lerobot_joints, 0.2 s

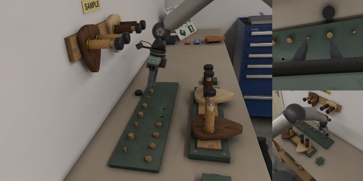R joints 42 48 36 90 -24 40 4, 638 -150 82, 22 12 -97, -6 -99 -13, 50. Torso joints 584. Base. Camera 430 763 482, 27 -87 -42, -96 -26 -9
{"j1.pos": 41.5, "j2.pos": 47.7, "j3.pos": 35.7, "j4.pos": 89.7, "j5.pos": -24.1, "j6.pos": 40.3, "j7.pos": 3.8, "grip.pos": 46, "t1.pos": 584.4, "forward.pos": 0.0, "left.pos": 0.0, "turn_left.pos": 0.0}

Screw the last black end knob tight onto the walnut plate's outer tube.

{"j1.pos": 43.2, "j2.pos": 55.5, "j3.pos": 39.5, "j4.pos": 81.1, "j5.pos": -31.2, "j6.pos": 42.5, "j7.pos": -11.6, "grip.pos": 46, "t1.pos": 585.7, "forward.pos": 0.0, "left.pos": -0.2, "turn_left.pos": 0.0}
